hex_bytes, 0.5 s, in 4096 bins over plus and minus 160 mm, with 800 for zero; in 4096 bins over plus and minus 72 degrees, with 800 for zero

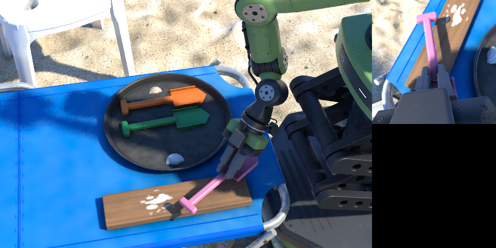R 96 1171 842, -46 77 -44, -70 -1 71, 17. Camera 1544, 0 76 65, 100 0 0

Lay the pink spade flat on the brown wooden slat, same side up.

7EB79182B800800800FFF
